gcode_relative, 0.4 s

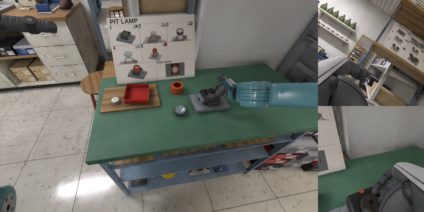R 566 -350 59, 50 36 -79, 59 -81 0, 18, tips 17 24 106, 17 70 107, 6 44 72. L 514 103 402, 44 -90 -7, -86 -40 -31, 96, tips 15 12 123, 21 -106 124, 4 -106 125. Base. Camera 200 -21 454, 65 -18 -73, -27 -96 0

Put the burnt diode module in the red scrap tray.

T1 G91 G1 X0.0 Y-0.1 Z10.6 A0.0 B0.0 C0.0 S14.8
T1 M100 (thumb) 0.1 0.4 0.5
T1 M100 (index) 0.0 -0.9 0.7
T1 M100 (middle) 0.0 0.1 -3.9
